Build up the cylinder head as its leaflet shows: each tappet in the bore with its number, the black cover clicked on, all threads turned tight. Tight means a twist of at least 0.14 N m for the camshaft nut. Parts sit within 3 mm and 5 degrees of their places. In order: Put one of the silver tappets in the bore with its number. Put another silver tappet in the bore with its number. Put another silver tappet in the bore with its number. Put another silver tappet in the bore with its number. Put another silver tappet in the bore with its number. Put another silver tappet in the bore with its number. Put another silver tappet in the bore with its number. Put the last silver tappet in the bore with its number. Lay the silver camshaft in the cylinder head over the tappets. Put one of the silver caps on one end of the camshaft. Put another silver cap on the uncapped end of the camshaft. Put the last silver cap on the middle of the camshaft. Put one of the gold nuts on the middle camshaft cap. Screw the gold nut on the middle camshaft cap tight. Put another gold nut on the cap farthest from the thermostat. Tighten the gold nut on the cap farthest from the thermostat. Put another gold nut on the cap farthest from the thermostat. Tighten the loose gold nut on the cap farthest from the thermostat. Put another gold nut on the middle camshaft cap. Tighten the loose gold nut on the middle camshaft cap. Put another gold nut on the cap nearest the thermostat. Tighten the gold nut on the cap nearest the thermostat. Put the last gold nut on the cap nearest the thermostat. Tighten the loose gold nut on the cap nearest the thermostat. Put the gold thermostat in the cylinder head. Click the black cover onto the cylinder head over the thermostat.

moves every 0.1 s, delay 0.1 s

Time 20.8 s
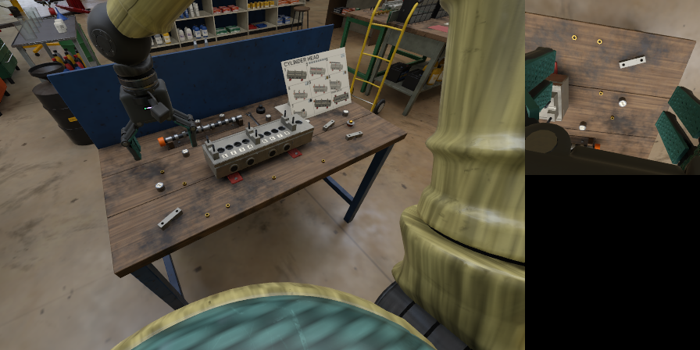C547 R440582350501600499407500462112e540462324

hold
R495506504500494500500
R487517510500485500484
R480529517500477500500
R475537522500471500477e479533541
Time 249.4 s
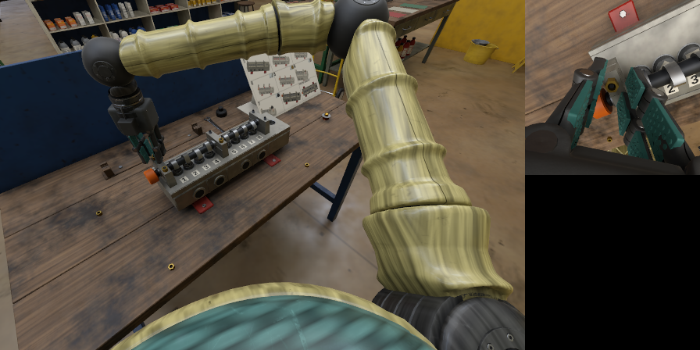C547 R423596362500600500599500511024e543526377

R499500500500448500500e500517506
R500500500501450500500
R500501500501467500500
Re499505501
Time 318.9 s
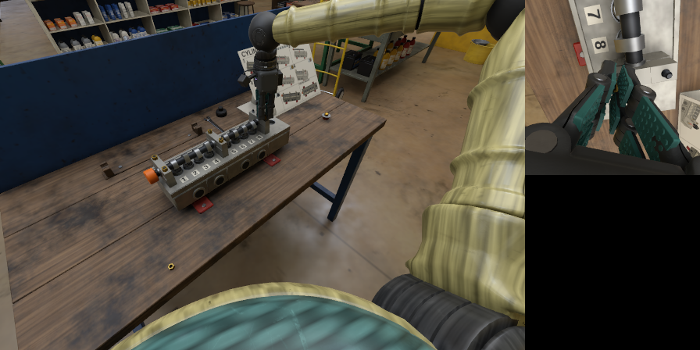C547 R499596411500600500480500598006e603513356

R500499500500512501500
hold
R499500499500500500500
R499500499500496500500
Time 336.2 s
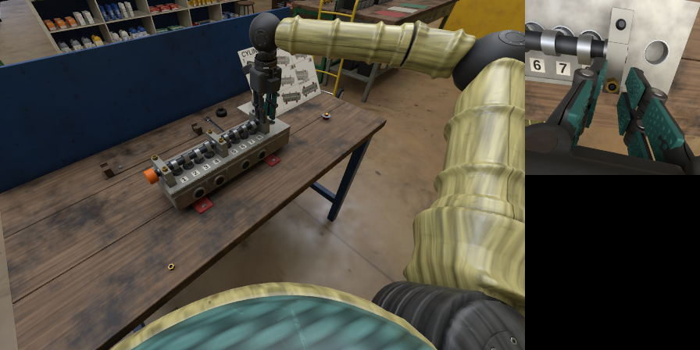C547 R499597411500600501583500555024e610540363

R499500500500501500476
hold
hold
hold
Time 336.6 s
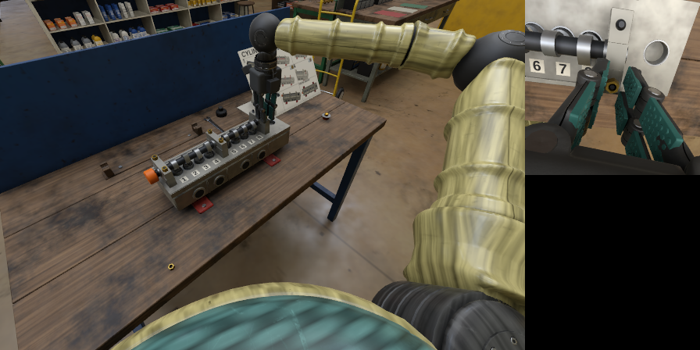C547 R499597411500600501584500555010e610540363

R500499500
hold
R500499500500506500500
R500499500499525500500e499498500
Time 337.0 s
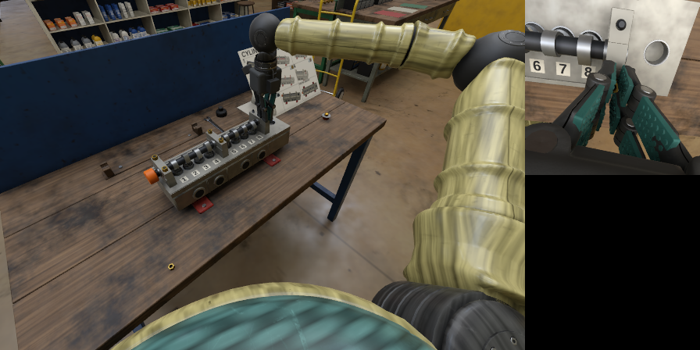C547 R499597411500600501584500555006e610540363

R500499500499543500500e499497500
R500499500500551500500
R500499499500552500500e499495499
R500499499500552500500
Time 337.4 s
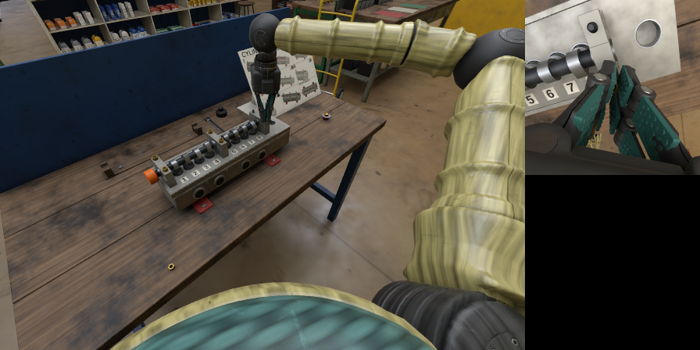C547 R499597411500600500600500494006e609538363

R500499499500552501500
R500499499500552501500e499493498
R500499500500551500500
R500499500500551500500e500494498
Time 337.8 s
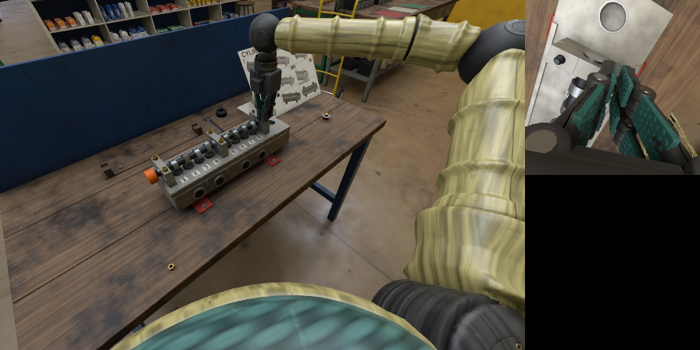C547 R499597411500600500573500432006e609535362

R500499499500551501500
R500499499500551501500e499493498
R500499499499551501500
R500499500499551501500e499493498
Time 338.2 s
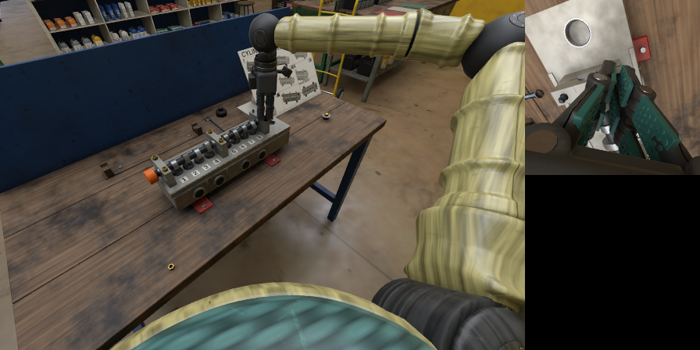C547 R499597411500600500505500400006e609532361

R500499499500551501500
R500499499500551501500e499492497
R500499499500551501500
R500499499500551501500e497492498
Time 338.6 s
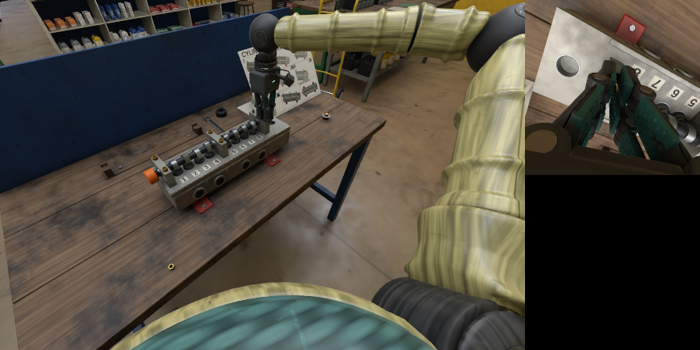C547 R499597411500600500433500425006e608529360

R500499499500551501500
R500499500499551501500e498491497
R500499500499551501500e497492498
R500499499500551501500
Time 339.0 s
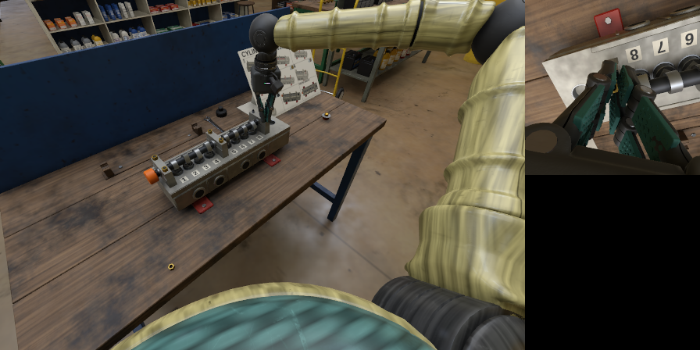C547 R499597411500600500400500493006e607524359

R500499499500551500500e497490497
R500499499500550500500
R500499499500545500500e496490497
R500499499500538501500
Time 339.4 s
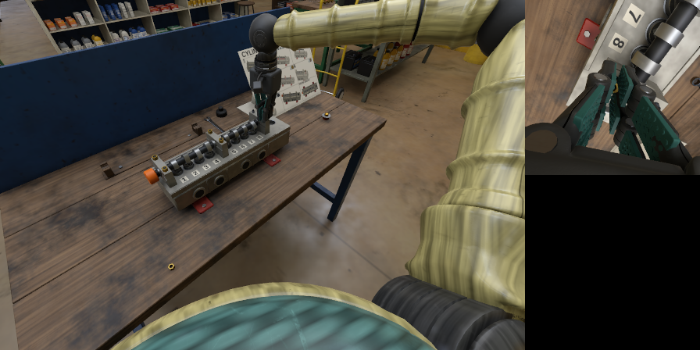C547 R499597411500600500429500571006e605519357

R500499500500529501500
R500499500500521500500
R500499500500511500500
hold
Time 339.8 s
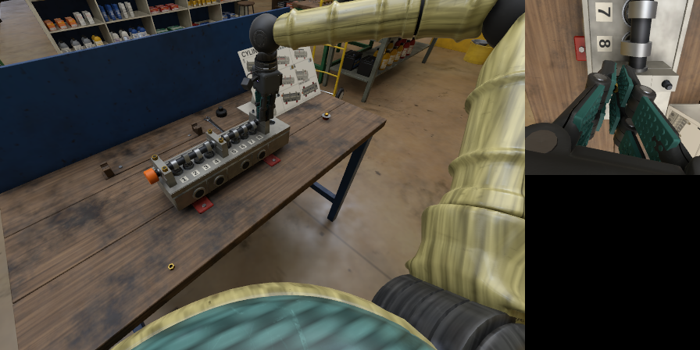C547 R499597411500600500458499591006e604516357

hold
R500499499500496500500e501504502
R500499499500491500518e501505502
R500499499500492500500
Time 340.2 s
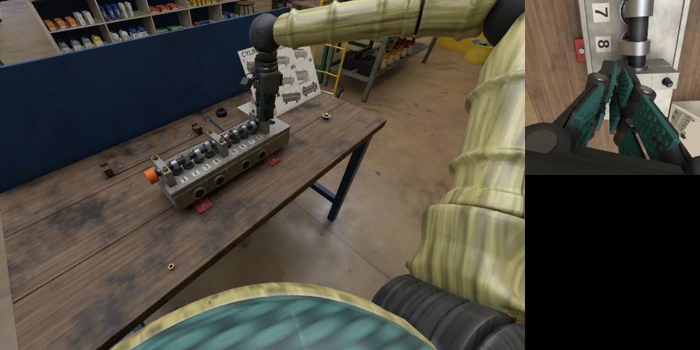C547 R499597411500600500459500591006e605517357

R500499499500496500500
R499499500
R499499500
R499492500
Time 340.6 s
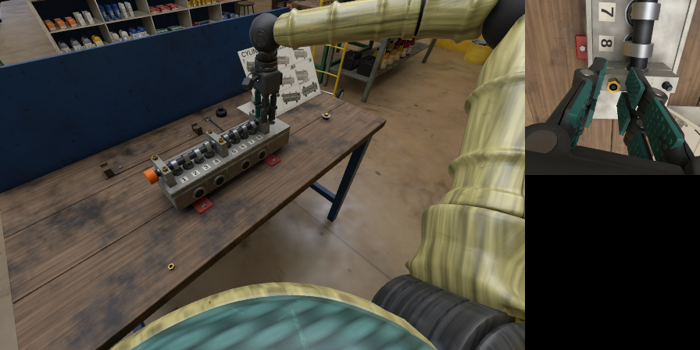C547 R499597411500600500453500588024e605517357

R499483498500499500500
R496473492500495500500e500492496
R491470484500490499500e500491495
R483477470500481499500e497492497
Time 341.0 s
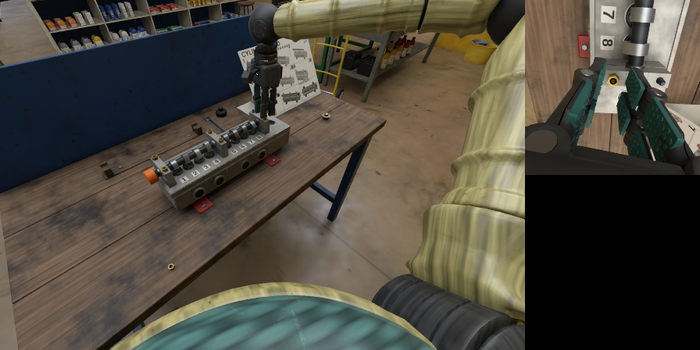C547 R498590410499600500450500586024e605515355

R477490457500473499500e495494499
R473502451500469500500e493497502
R473511450500468500503e490501506
R473518450499467500500e487502508
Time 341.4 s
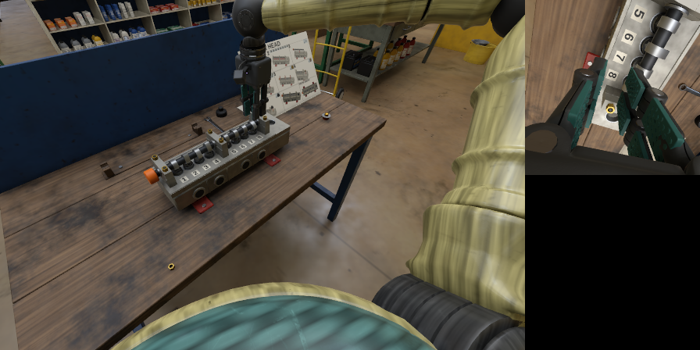C547 R489584393500600501422500563024e603512355

R473520450499468500500e483502510
R472520449500468500500e480502511
R473520450500467500500e477502512
R473520450499467500500e473502513
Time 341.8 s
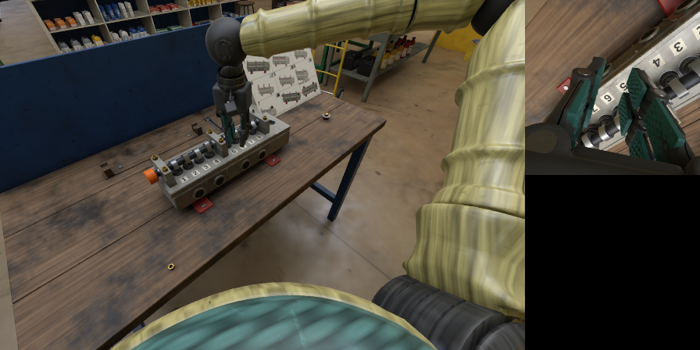C547 R476593369500600501401500512027e593512360

R473520450499468500500e469502514
R472520450499468500503e465502514
R472520450499468500500e461503514
R473520450499467500500e457504513
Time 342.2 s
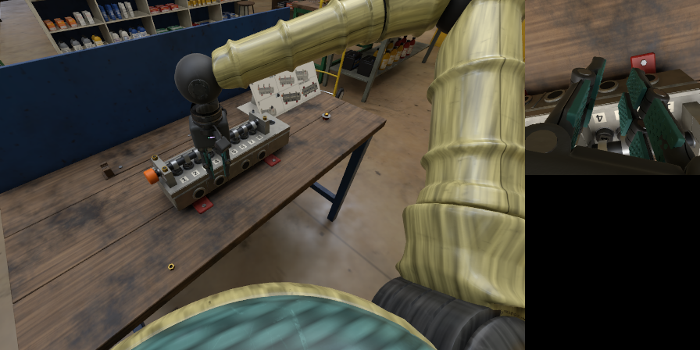C547 R466601350500600501405501470030e581512365

R473520450499467500500e454504513
R473520449499468501500e450505511
R473521449500468501500e446507510
R473523449500467500500e441510509
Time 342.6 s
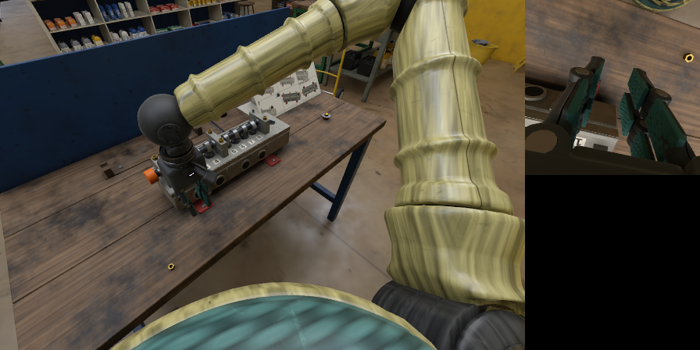C547 R454609328500600501430501428030e561513370

R473525451499468500500e439512506
R476527457499472500500e443514504
R481528464499477501500e451517503
R488527478499486501500e466517503
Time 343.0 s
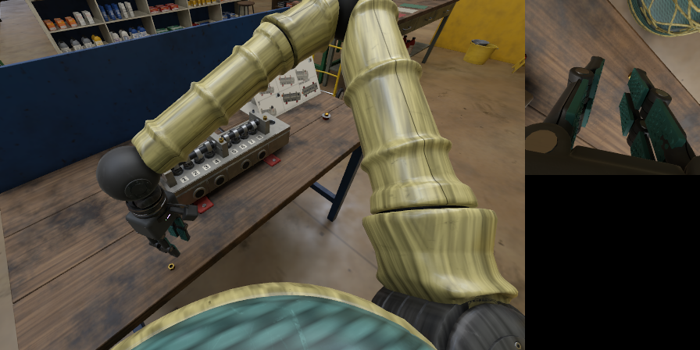C547 R444620308501600501470501405030e535518372

R495525490499494501500e481515503
R499515497e493510502
R500505500500500500500e499504501
hold
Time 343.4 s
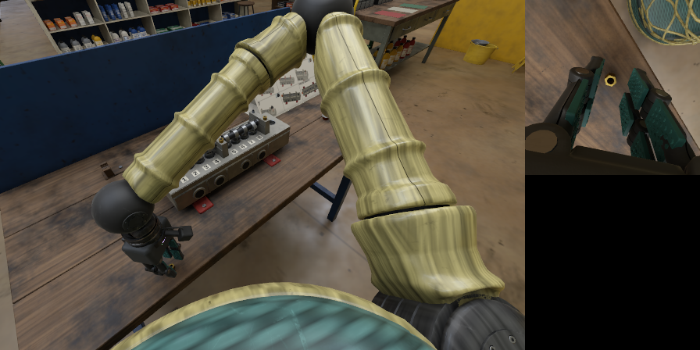C547 R440630301500600500483500401030e524523373

hold
R499501500500493500500
R499502500500486500497
R499503500500484500500e499507503
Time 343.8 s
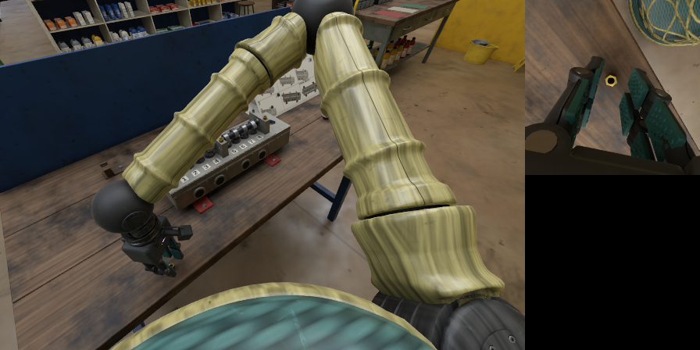C547 R440630301500600500487500401030e524523373

R499503500500485500500
R500503500500484500500
R500502500500484500500e501505502
R499502500500484500500
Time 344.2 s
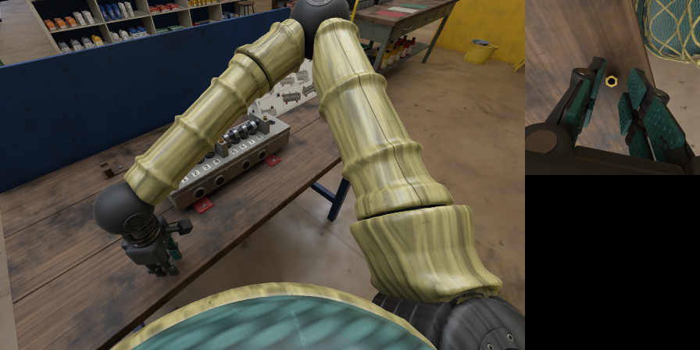C547 R440632301500600500515500401027e524527375

R499504501500485500495
R500508500500490500500e498507502
R500510499e497509503
hold
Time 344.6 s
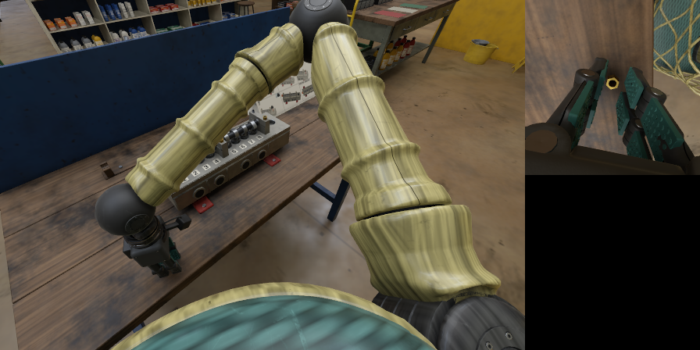C547 R440634302500600499532499405022e523529376

R499502500
hold
R500500500501500500478
hold
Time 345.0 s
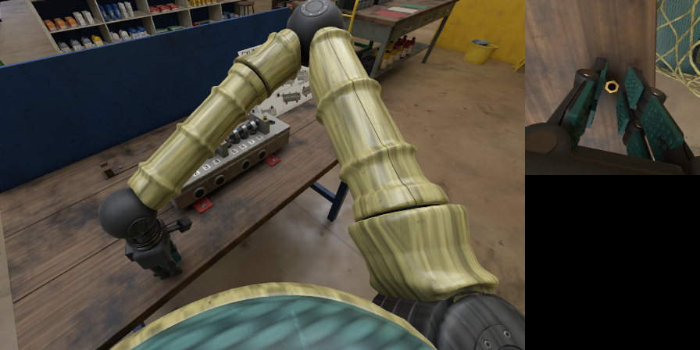C547 R440635302500600499532500405022e523530376

hold
hold
hold
hold
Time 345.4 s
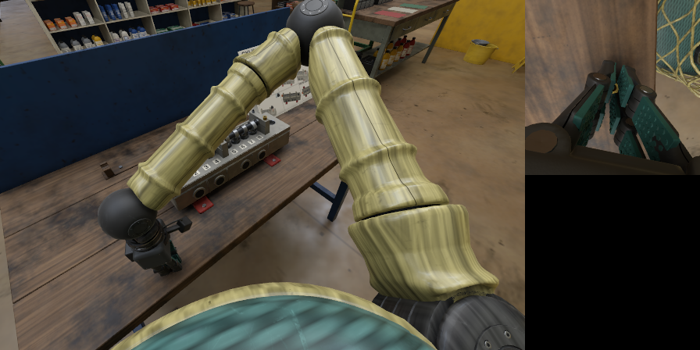C547 R440635302500600500532500405006e522529375

R500489500
R500478500e509489498
R501466503500498500500e518484498
R504458509499496500500e526481496
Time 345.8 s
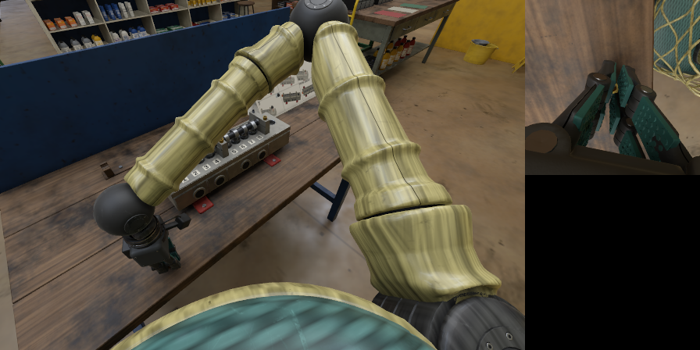C547 R440630302500600500532500405006e524527375

R508451520500493500500e540481497
R512451531500489500500e549488499
R517459542500484499500e555497501
R520468550500481499500e557505502
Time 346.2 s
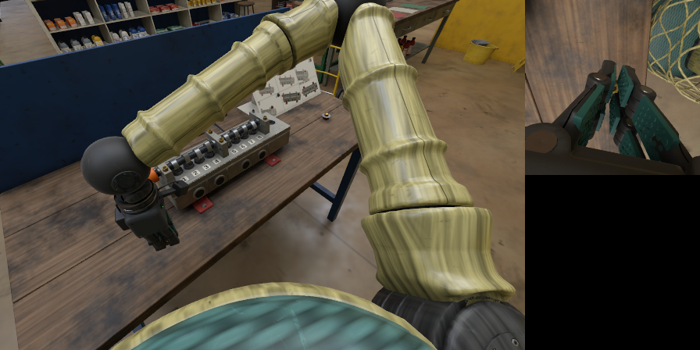C547 R443610310499600500542500409006e541519374

R522477555500479499500e555513502
R523482558501478499500e552516501
R523486558501478500500e548517499
R523486559501478500500e544516497
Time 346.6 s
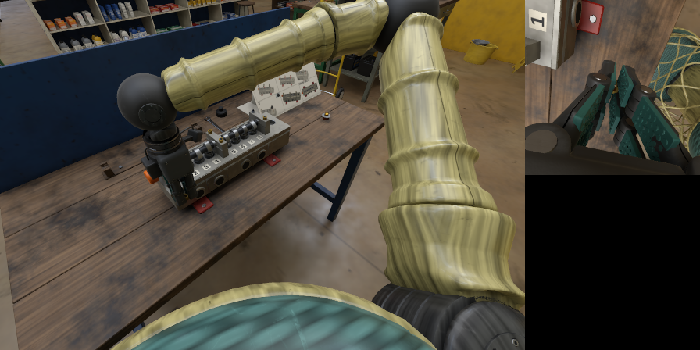C547 R452599333500600499568500427006e565524374

R524487559501478499500e539515496
R524487560501478499500e535515496
R524487559501478499500e530515496
R524487559501478499500e526512495
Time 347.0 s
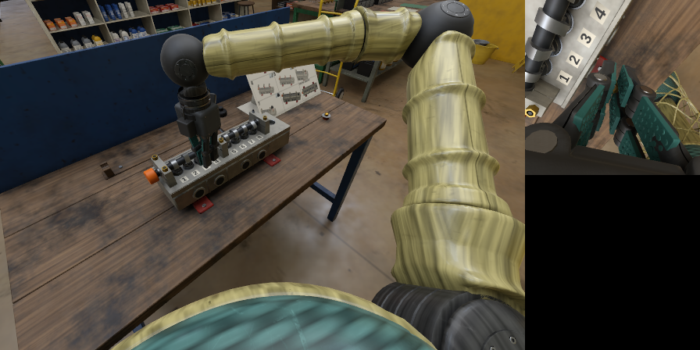C547 R463593359499600499588500453006e583531373

R524488559501478499500e522510495
R524487560502478500500e518509496
R523487559502477500500e514509497
R524487560501477499500e510508498
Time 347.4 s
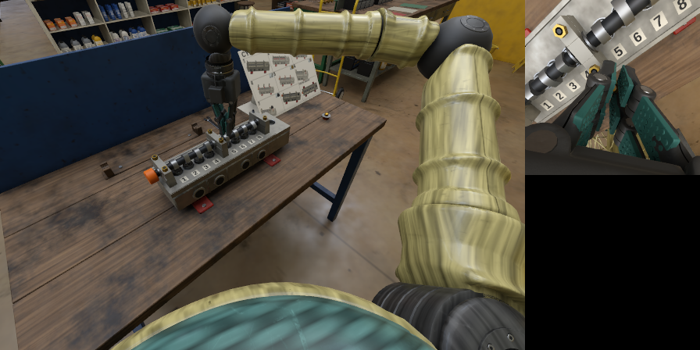C547 R474586387499600499599501489006e595537370

R524491560501478499500e507507499
R523495559501478499500e505507500
R522506553501480499500e503511502
R518517544501484499500e502514503
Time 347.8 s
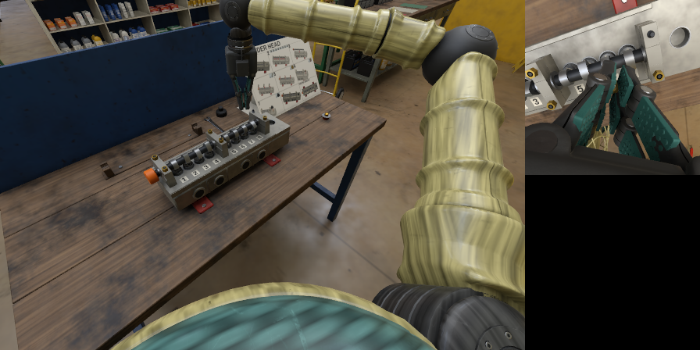C547 R484583412500600498597501522006e597541371

R510525527502490500500
R503526511
R500516502501499500500
R500506499
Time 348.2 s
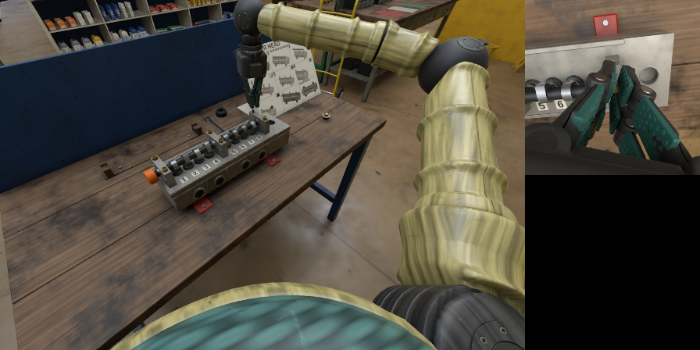C547 R488592422500600500594501534006e597545371

hold
hold
hold
R499501501
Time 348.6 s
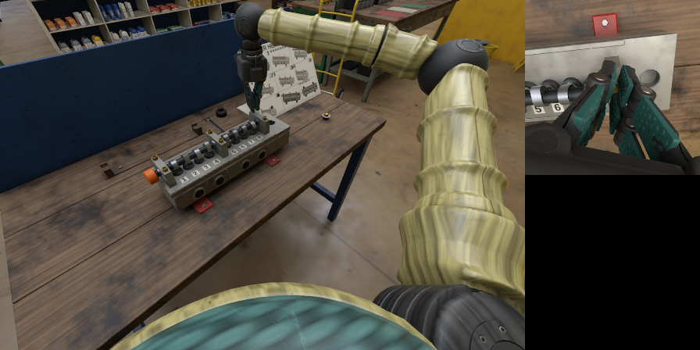C547 R488593422500600500594500534006e598545371

R499502501
R499503500
R499503500
R499503499
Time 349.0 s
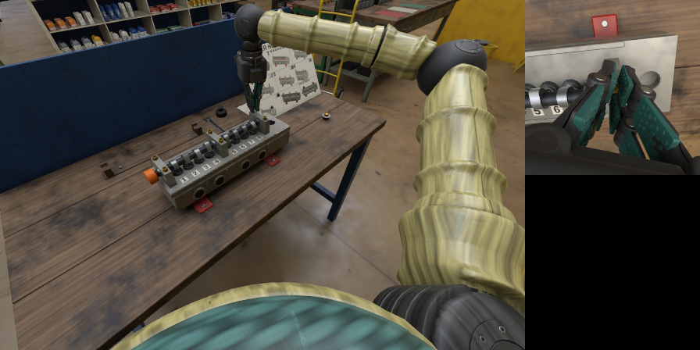C547 R488594422500600500594500534006e597546371

R499503499
R500504500
R500504500
hold
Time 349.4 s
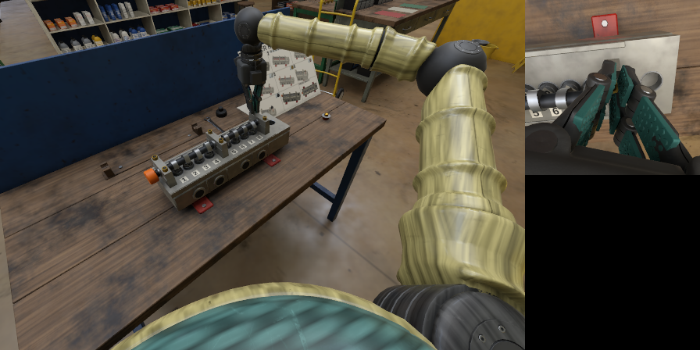C547 R488596422500600499594500534006e597546371

hold
R499501500501521500500e500500500
R499501500501542500500
R499501500501551500500e500496499
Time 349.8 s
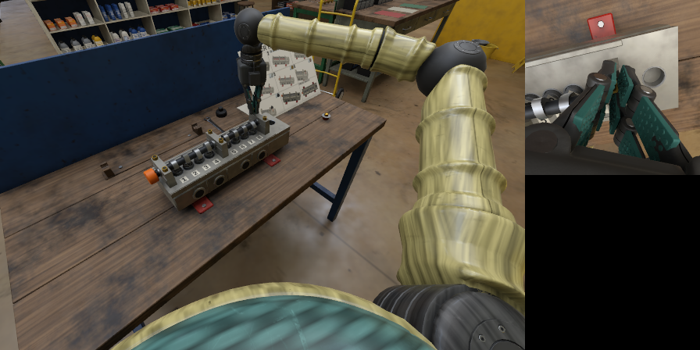C547 R488596422500600499600500504006e597545371

R499501500500551500500
R499501501500551500500e500496499
R499501500500551500500
R499501500500551501500e500496499
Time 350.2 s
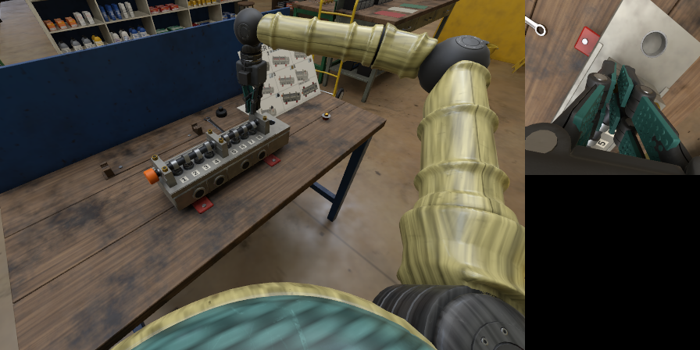C547 R488596422500600499574499433006e597543371

R499501500501551501500
R499500500500551501500e500496499
R499500501500551501500
R499500501500550501500e500493498
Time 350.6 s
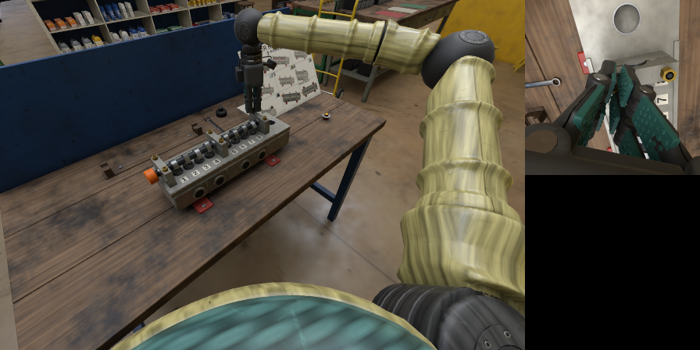C547 R488596422500600500516500401006e597541370

R499500501500551501500e499495499
R499500501500551501500
R499500500500551501500e500494498
R499500500500550501500
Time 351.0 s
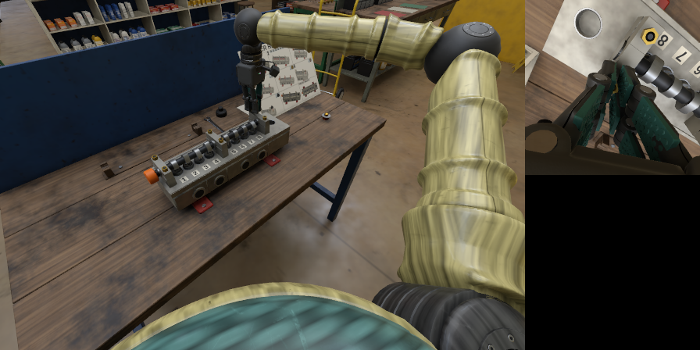C547 R488596422500600500435500424006e597537369

R499500501500551501500e500494498
R499500500500551501500
R499500501500550501500e500494498
R499500500500551501500
